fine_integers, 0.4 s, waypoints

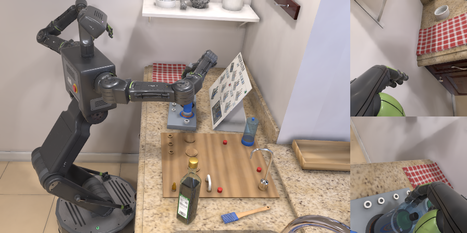R 501 -179 158, 0 0 -100, -8 100 0, 65, tips 15 6 125, 24 86 125, 6 87 125, -10 40 66, -21 39 60. L 261 405 250, 0 -1 -100, -100 0 0, 96, tips 15 12 123, 21 -106 124, 4 -106 125, -13 -107 122, -28 -104 102. Base. Camera -466 -1403 1022, 48 67 -57, 83 -55 7
50123,-17891,15802,1243,-31373,-59,6535,1487,649,12457,2388,8638,12530,598,8731,12547,-986,3993,6614,-2142,3928,5983,26070,40455,24994,22215,-22160,101,9600,1502,1198,12309,2111,-10566,12423,397,-10619,12530,-1255,-10690,12154,-2815,-10437,10222,0,0,0

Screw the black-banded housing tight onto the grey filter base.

50111,-17985,15816,1217,-31374,0,5719,1487,1049,12457,2388,8138,12530,598,8231,12547,-990,3985,6614,-2118,3931,5987,25990,40358,25041,22211,-22212,-24,9600,1500,1195,12310,2112,-10563,12425,397,-10617,12531,-1257,-10692,12153,-2816,-10435,10223,-67,16,2
